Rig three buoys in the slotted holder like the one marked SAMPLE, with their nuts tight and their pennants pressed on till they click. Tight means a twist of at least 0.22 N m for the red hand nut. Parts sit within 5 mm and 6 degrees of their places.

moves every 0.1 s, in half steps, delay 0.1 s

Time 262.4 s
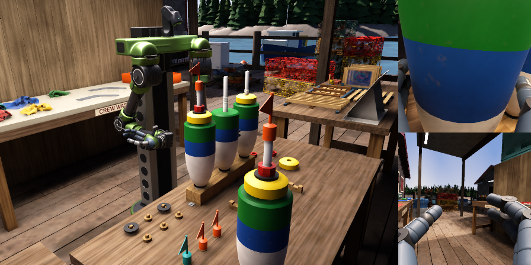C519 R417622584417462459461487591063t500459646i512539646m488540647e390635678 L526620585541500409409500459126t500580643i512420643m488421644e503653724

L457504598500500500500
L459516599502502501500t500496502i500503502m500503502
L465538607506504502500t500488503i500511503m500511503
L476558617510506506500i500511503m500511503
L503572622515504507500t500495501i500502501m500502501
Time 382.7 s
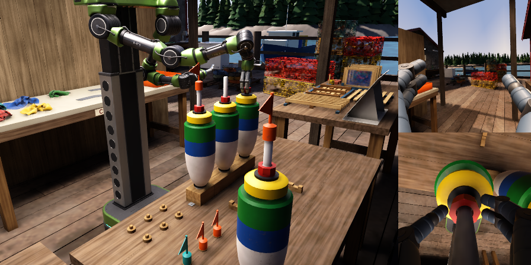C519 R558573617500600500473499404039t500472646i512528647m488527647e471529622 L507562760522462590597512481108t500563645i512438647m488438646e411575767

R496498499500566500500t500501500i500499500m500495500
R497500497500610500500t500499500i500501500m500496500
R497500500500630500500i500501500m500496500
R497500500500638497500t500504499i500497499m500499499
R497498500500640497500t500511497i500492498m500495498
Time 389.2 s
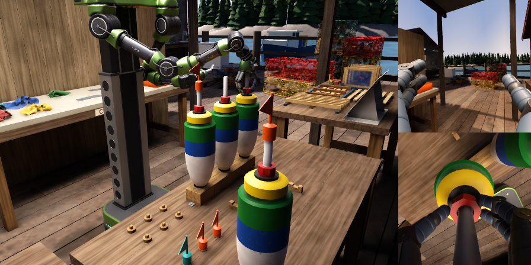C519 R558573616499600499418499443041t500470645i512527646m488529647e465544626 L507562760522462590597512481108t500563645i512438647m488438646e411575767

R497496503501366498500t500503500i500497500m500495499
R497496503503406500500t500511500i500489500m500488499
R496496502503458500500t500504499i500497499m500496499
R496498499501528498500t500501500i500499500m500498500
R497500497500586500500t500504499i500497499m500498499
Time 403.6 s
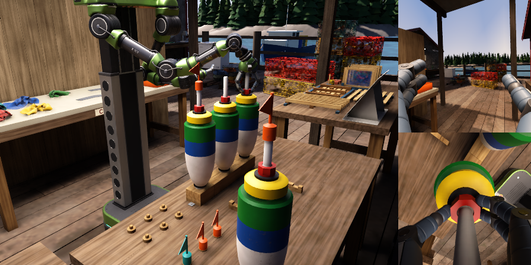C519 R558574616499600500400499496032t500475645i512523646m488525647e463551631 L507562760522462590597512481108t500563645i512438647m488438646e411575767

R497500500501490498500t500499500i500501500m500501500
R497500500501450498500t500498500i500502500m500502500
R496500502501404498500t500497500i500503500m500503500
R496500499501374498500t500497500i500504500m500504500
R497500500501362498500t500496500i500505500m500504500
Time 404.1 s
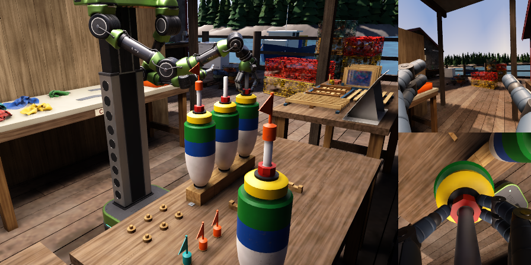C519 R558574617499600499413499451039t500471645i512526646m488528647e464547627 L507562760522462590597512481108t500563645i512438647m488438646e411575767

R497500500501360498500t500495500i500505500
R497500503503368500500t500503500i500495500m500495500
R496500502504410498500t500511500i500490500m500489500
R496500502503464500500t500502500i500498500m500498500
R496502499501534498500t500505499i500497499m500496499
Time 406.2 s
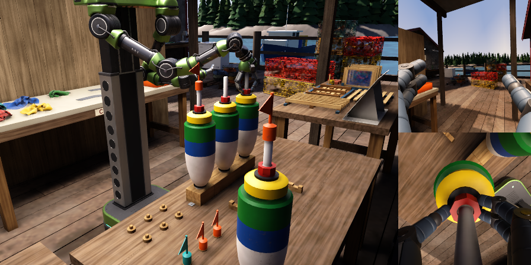C519 R558574617499600499408498460037t500472645i512526646m488526646e464547627 L507562760522462590597512481108t500563645i512438647m488438646e411575767

R496502499503360500500i500503500
R496500502503368500500t500498500i500496500m500496500
R496500502504410498500t500499500i500494500m500496500
R496500502504466498500i500500501m500500501
R497502500501538498500t500507499i500497499m500497499
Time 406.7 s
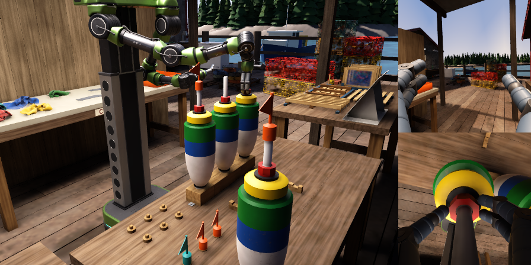C519 R558574617500600500476500403039t500469645i512525646m488526646e471530622 L507562760522462590597512481108t500563645i512438647m488438646e411575767

R496502499500594500500t500515496i500492497m500491497
R497502500500628500500t500523493i500484495m500483495
R497502503501636498500t500521493i500484495
R500502503501614498500t500521493i500482495m500485496
R500502503500582497500
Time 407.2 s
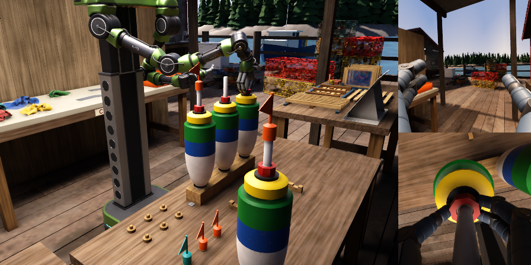C519 R558574617499600500416499446031t500475644i512524646m488523646e464548627 L507562760522462590597512481108t500563645i512438647m488438646e411575767

R499500502500546497500m500484495
hold
R497500500501508498500
hold
hold
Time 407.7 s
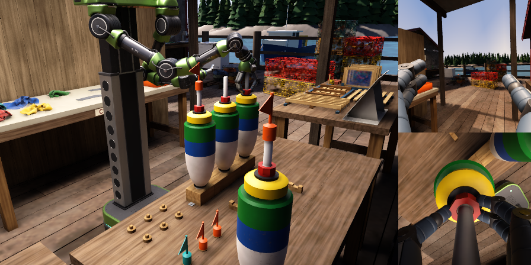C519 R558574617500600500405500470031t500475644i512524646m488523646e463550629 L507562760522462590597512481108t500563645i512438647m488438646e411575767

R497502500501500498500t500515495i500486496m500488497
R497502500501498498500t500505499i500495499m500496499
Rt500499500i500501500m500501500
R497502500500492500500t500498500i500502500m500502500
R497502500500460500500t500497500i500503500m500503500
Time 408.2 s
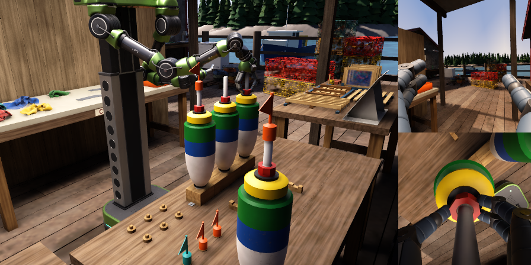C519 R558574617499600500405499468035t500473644i512526646m488524646e463549629 L507562760522462590597512481108t500563645i512438647m488438646e411575767

R497502500501424498500t500497500i500503500m500503500
R496502499501400498500m500503500
R496502499501392498500t500499500
R496502499501390498500t500499500i500502500m500503500
R494502500503396500500t500502501i500496500m500497500
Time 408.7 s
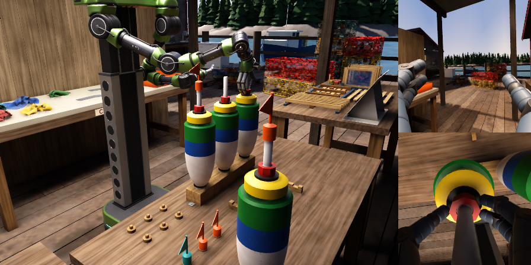C519 R558574617500600499449499414041t500470644i512529646m488528646e468539624 L507562760522462590597512481108t500563645i512438647m488438646e411575767

R496502502503428500500t500509501i500490500m500495500
R496502502503470500500t500500501i500499500m500499500
R497502500500516500500t500507498i500494498m500494499
R497502500500546500500t500515495i500488496m500488497
R496502502500562500500t500522492i500483495m500482495
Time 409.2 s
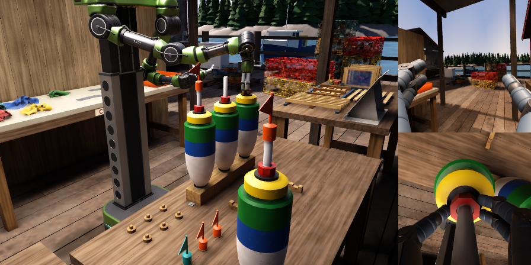C519 R558574617500600500466500406033t500474645i512525646m488525646e470534623 L507562760522462590597512481108t500563645i512438647m488438646e411575767

R496502502500568500500t500520492
R496502502500568500500t500522492i500482495m500482495
R499502502500570500500
R499502502500570500500t500521492
R497502500501568498500i500481494
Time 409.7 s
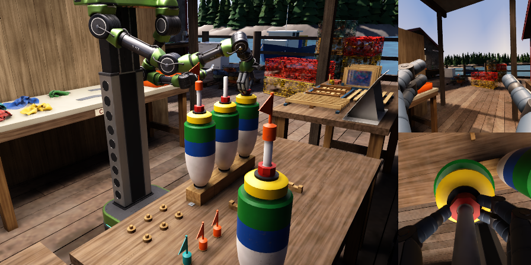C519 R558574617500600500424499434031t500476644i512525646m488522646e465545626 L507562760522462590597512481108t500563645i512438647m488438646e411575767

R496498499500480500500
R497498497498458499500m500487495
hold
hold
R498498499
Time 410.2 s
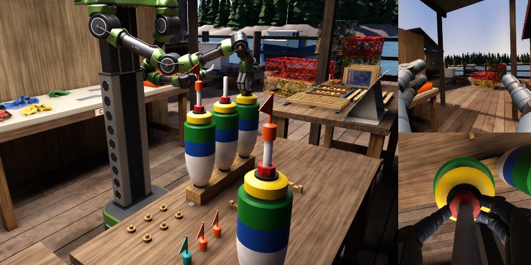C519 R558574617499600500430499428029t500476644i512525646m488520646e466543625 L507562760522462590597512481108t500563645i512438647m488438646e411575767

hold
R498500499500502497500
R500500500500510497500
R499500502500516497500
R499500502500520497500
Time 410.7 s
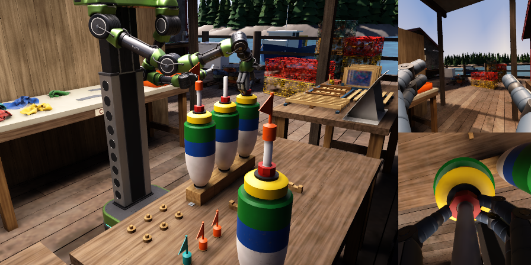C519 R558574617499600500426499432029t500476644i512525646m488520646e465544625 L507562760522462590597512481108t500563645i512438647m488438646e411575767

R497500500500518497500
hold
hold
hold
R500500500500516500500
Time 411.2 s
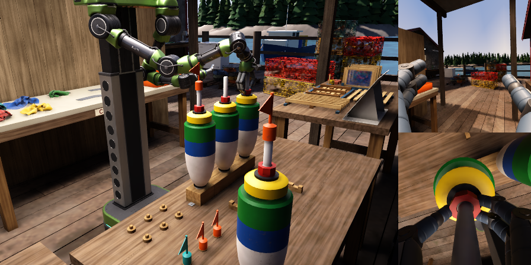C519 R558574617500600500421500438029t500476644i512525646m488520646e465546626 L507562760522462590597512481108t500563645i512438647m488438646e411575767

R500500500500530500500
R498500499500540497500
R497500500500540497500
R498500499500530497500
R498500499
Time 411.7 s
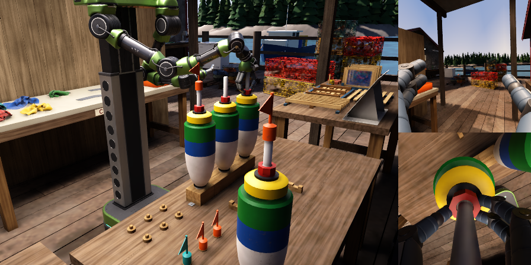C519 R558574617500600500409500458029t500476644i512525646m488520645e463549628 L507562760522462590597512481108t500563645i512438647m488438646e411575767

Ri500480493m500488496
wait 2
R497500500500500500500t500510497i500489497m500494498
R497498500500498500500t500501500i500499500m500499500
Rt500499500i500501500m500502500
R497494500t500498500i500503500m500503500
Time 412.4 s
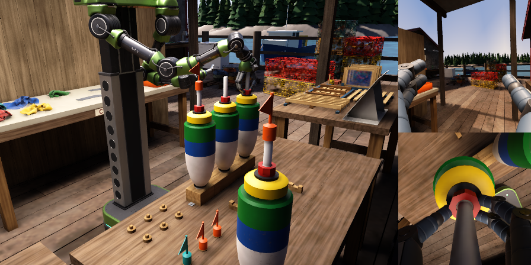C519 R558574617499600500409500459031t500475645i512526647m488521646e464548628 L507562760522462590597512481108t500563645i512438647m488438646e411575767

R497466500500504500500t500497500i500504500m500504500
R497432500t500493500i500506500m500509500
R497404500t500493501i500504500m500508501
R496396502t500495501m500507501
R496394502
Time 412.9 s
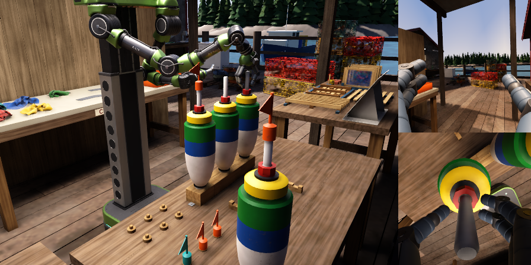C519 R558562617499600500408500460045t500468645i512532647m488529646e467542627 L507562760522462590597512481108t500563645i512438647m488438646e411575767

R495398493t500501500i500499500m500501500
R495420456498506496500t500501500
R492446411495512493500
R481474372492516493500
R468490353491518495500
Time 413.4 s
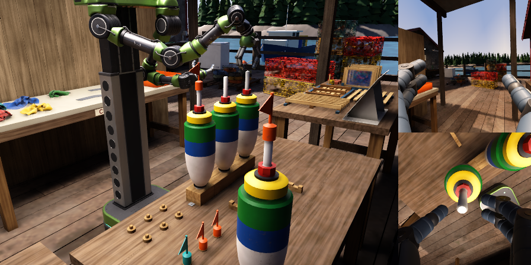C519 R558544608502600499407501464046t500468645i512531647m488531646e469534621 L507562760522462590597512481108t500563645i512438647m488438646e411575768

R458502350491520495500
R451506352491520495500
R443508355490520496500
R439508357490520496500
R432510359490520496500
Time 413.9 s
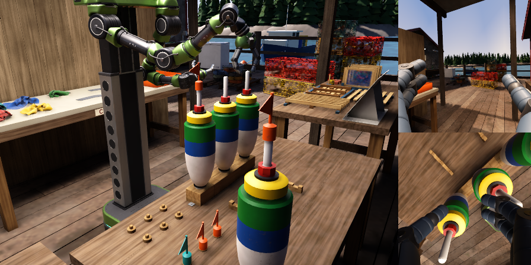C519 R548545574504600491402502479046t500468645i512531647m488531646e462536606 L507562760522462590597512481108t500563645i512438647m488438646e410575767

R427512361490520496500
R423512362489520498500
R422510367489520498500
R424508374490520496500
R429508386490518496500
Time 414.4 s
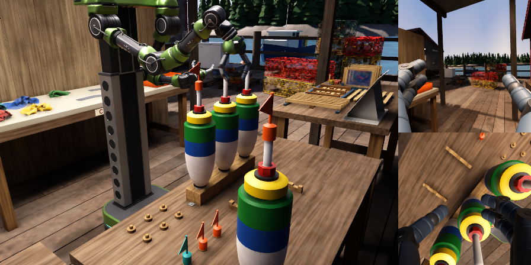C519 R532548542505598483400504494046t500468645i512531647m488531646e452539594 L507562760522462590597512481108t500563645i512438647m488438646e410575767

R439506405490514496500
R452506427491512498500
R470502458
R486500483
hold
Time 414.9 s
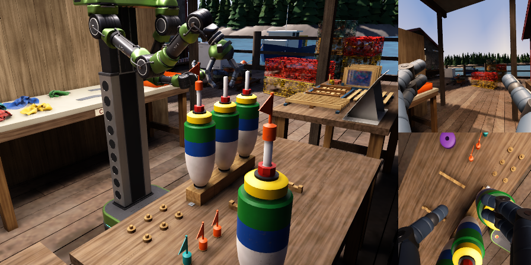C519 R521549524505597477400506504046t500468645i512531647m488531646e447541588 L507562760522462590597512481108t500563645i512438647m488438646e411575768

hold
hold
hold
B502498500
B506493500
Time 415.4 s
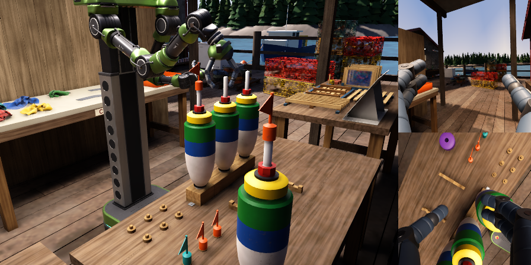C519 R521549524505597477400506504046t500468645i512531647m488531646e447541588 L507562760522462590597512481108t500563645i512438647m488438646e411575767

B513485500
B520477500
B527469500
B532463500
B537457500
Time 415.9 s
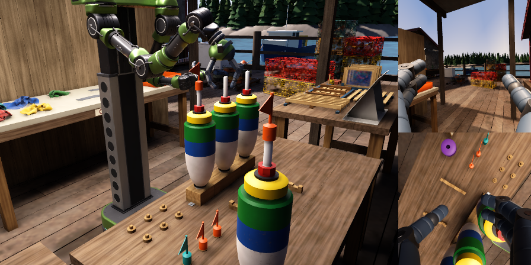C519 R522549509505597476400506504046t500468645i512531647m488531646e448540570 L508562745522462590597512481108t500563645i512438647m488438646e412575750

B540454500
B542451500
B544450500
B544449501
B543451501
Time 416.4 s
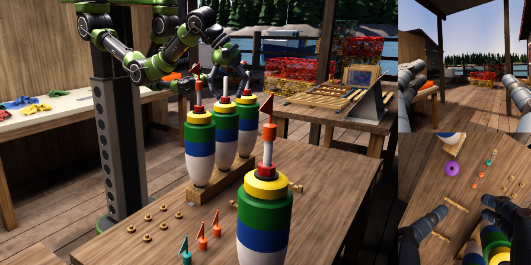C519 R523549474505597477400506504046t500468645i512531647m488531646e449541535 L509562710522462590597512481108t500563645i512438647m488438646e413575714

B541453500
B538456499
B533461500
B528467500
B522474500
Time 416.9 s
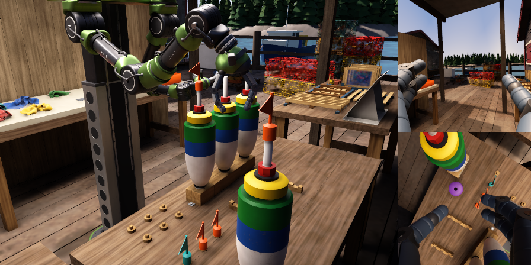C519 R524550442505597477400506503046t500468645i512531647m488531646e450541505 L510561678522461590598512481108t500563645i512438647m488438646e413575684

B516482500
B509490500
hold
hold
hold
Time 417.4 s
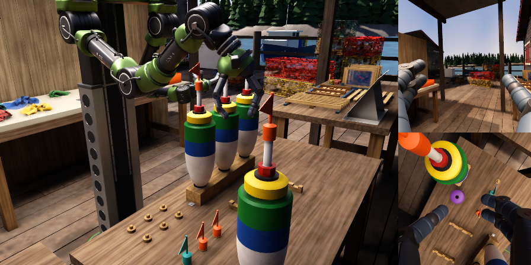C519 R525549433505597477400506504046t500468645i512531647m488531646e450541498 L510562669522462590598512481108t500563645i512438647m488438646e413575677

hold
hold
hold
hold
hold
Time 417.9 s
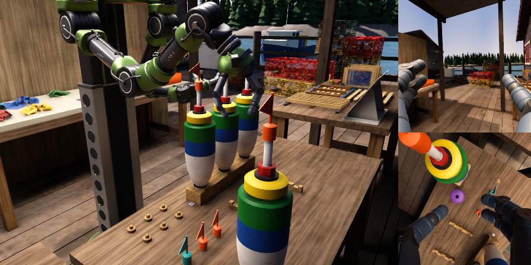C519 R525550433505597477400506504046t500468645i512531647m488531646e450541498 L511562669522462590597512481108t500563645i512438647m488438646e414575677

hold
hold
hold
hold
R495530515503500500500
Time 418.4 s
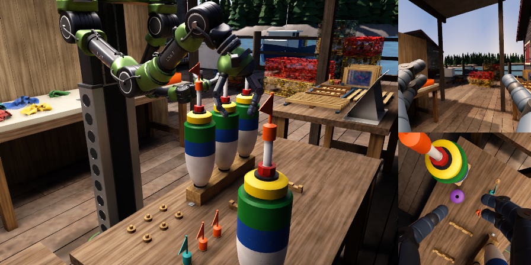C519 R525549434505597477400506504046t500468645i512531647m488531646e450541498 L511562670522462590597512481108t500563645i512438647m488438646e414575677

R494566529506500502500
R489604546509502502500
R488622553510502504500
R487636560510502504500
R486642562510502504500
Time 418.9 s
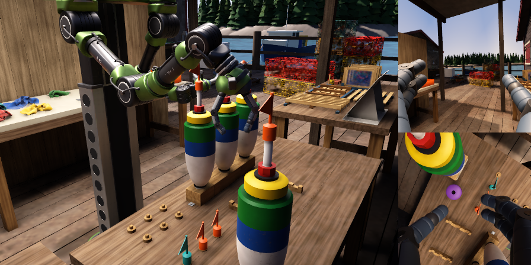C519 R523568442503598482400504505046t500468645i512531647m488531646e446555505 L511562670522462590597512481108t500563645i512438647m488438646e414575677

R485644563510502504500
R483644562511502502500
R483642565511502502500
R481642565510504501500
R481642565509504502500
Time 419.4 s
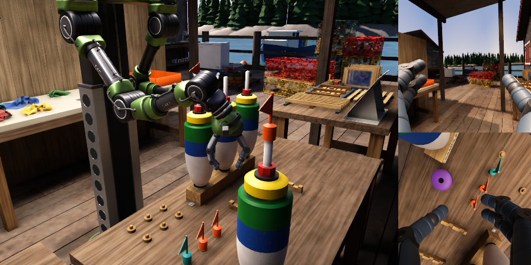C519 R520601456500600490400501507046t500468645i512531647m488531646e437570516 L511562670522462590597512481108t500563645i512438647m488438646e414575677

R479642567509502502500
R481640568510502501500
R481640568508504499500
R485634563507504498500
R487624558506502500500
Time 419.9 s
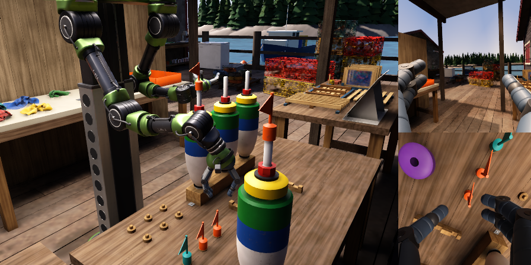C519 R516634471499600498400499509046t500468645i512531647m488531646e429579526 L511562670522462590597512481108t500563645i512438647m488438646e414575677

R493604544504502498500
R498582536
R501548520
R501520508
hold
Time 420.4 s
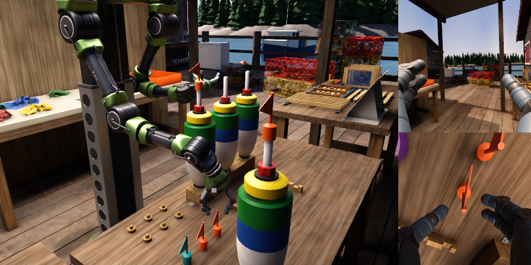C519 R515653479500600500401500511046t500468645i512531647m488531646e428581529 L511562670522462590597512481108t500563645i512438647m488438646e414575677

hold
R497498500
R497502500
R498524499
R501550498500498500500t500504500i500495500m500496500
R501572498t500505500
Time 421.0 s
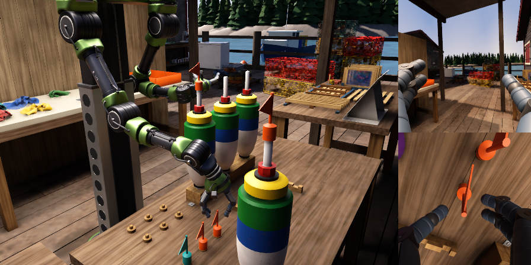C519 R515658479500600500401500510045t500468645i512530647m488531646e429580528 L511562670522462590597512481108t500563645i512438647m488438646e414575677

R498578499t500505500i500495500m500495500
R498568499t500505500i500495500m500496500
R497552500t500505500i500495500m500496500
R499530502t500505500i500495500m500496500
Rt500505500i500495500m500496500
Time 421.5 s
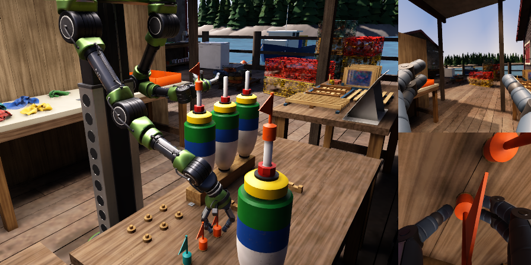C519 R515672479499600500400499510030t500476645i512523647m488524646e436574524 L511562670522462590597512481108t500563645i512438647m488438646e414575677

Rt500505500i500495500m500496500
Rt500505500i500495500m500496500
Rt500505500i500495500m500496500
Rt500499500i500499500m500496501
Rt500501499i500498499m500501500
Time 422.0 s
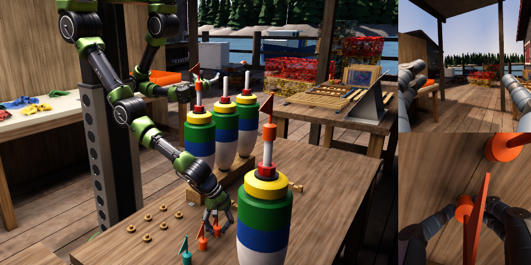C519 R516672479500600500400500510022t500480646i512519647m488520647e436574523 L511562670522462590597512481108t500563645i512438647m488438646e414575677

R497498500500498500500t500513495i500489496m500492497
Rt500525488i500481492m500484493
R499492502500500500500t500532483i500475489m500477490
R499466502t500530484i500475489
R500436503498498499500t500528485m500477490
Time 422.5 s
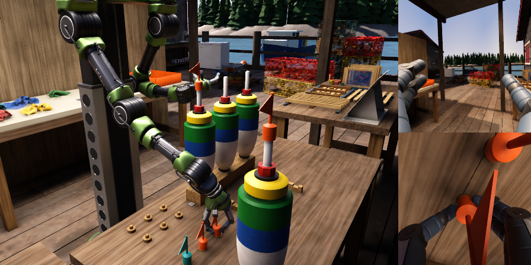C519 R516671479500600500400500509018t500484644i512518647m488519646e435575524 L511562670522462590597512481108t500563645i512438647m488438646e414575677

R513418503493482496500t500523490i500478491m500481493
R529414506485464495500t500521491i500480492m500483493
R550412509478440492500t500524489i500477491m500480492
R566408512471422488500t500520492i500481493m500484494
R576402513466410484500t500521491i500480492m500483494
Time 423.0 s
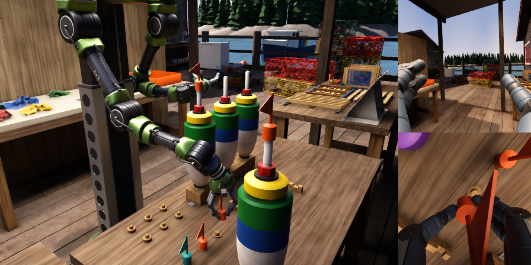C519 R524651480507599488403504476018t500483644i512518647m488519646e432578528 L511562670522462590597512481108t500563645i512438647m488438646e414575677

R576398513465408483500t500524489i500477490m500480492
R576394513465406483500t500527487i500475489m500478491
R573394513465406480500t500528485i500474488m500477490
R570394513465406480500
R568394514464406477500
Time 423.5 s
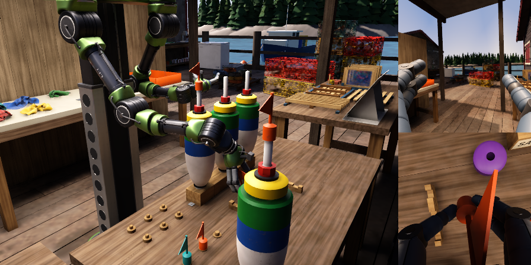C519 R542628483535591476445499417018t500484644i512518647m488519646e438574526 L511562670522462590597512481108t500563645i512438647m488438646e414575677

R568394514464406477500
R565394517466408476500
R562392517464408474500
R558392518464408474500
R554390520463408473500
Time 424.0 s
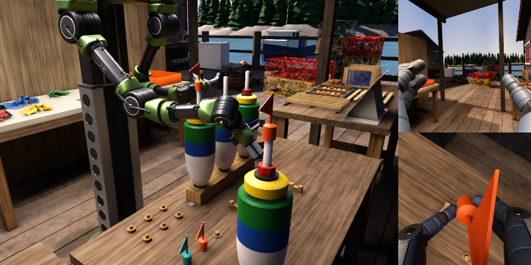C519 R557604487565575489511476404018t500484644i512518647m488519646e449562520 L511562670522462590597512481108t500563645i512438647m488438646e414575677

R551388523463408473500
R547386525463408473500
R545384528464410471500t500527487
R539384534462410470500
R533384542462410470500
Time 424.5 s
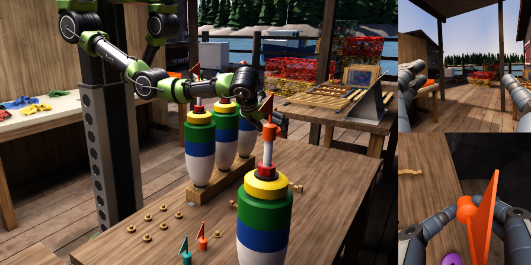C519 R569578493577560522560444443018t500484644i512518647m488519646e462542514 L511562670522462590597512481108t500563645i512438647m488438646e414575677

R525382548460410470500
R518384555458410472500
R513388567457410473500
R507392580457410476500
R504402596456410478500
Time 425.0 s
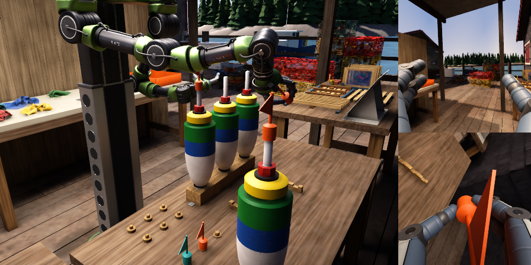C519 R574553507562557554562422512018t500484644i512518647m488519646e472517516 L511562670522462590597512481108t500563645i512438647m488438646e414575677

R501416612456410481500
R500434632453410484500
R496448645454410486500
R493464658454410486500
R489474665454410486500t500522491i500478491m500480492
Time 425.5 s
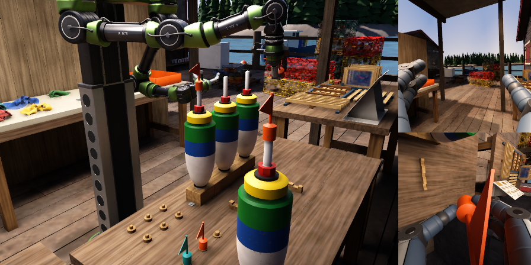C519 R573539537527573563521432570018t500484644i512518646m488519646e480505534 L511562670522462590597512481108t500563645i512438647m488438646e414575677

R484484671454410486500t500518493i500481492m500483493
R480488676455410485500
R475492676455412485500t500519492
R472496676456414483500
R467498675455414482500
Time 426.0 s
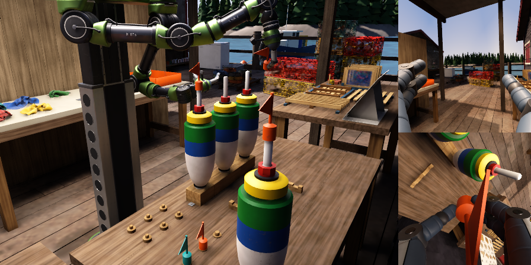C519 R569537576499591541458462582018t500483645i512517646m488518646e482511562 L511562670522462590597512481108t500563645i512438647m488438646e414575677

R464500673455416482500
R462500666458420482500
R464500651462426483500
R467500627468436485500
R472500597474450488500
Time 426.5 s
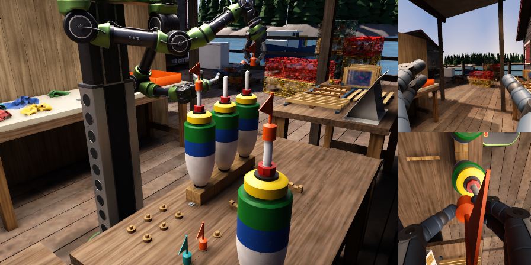C519 R562537611497600507413494548018t500483645i512517646m488518646e475518588 L511562670522462590597512481108t500563645i512438647m488438646e414575677

R480500557484470491500
R490498523494486495500
hold
hold
hold
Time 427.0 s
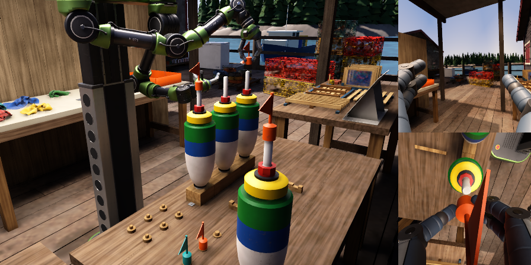C519 R560538618500600500407500536018t500483645i512517646m488518646e473520593 L511562670522462590597512481108t500563645i512438647m488438646e414575677

hold
hold
hold
R494498498
hold
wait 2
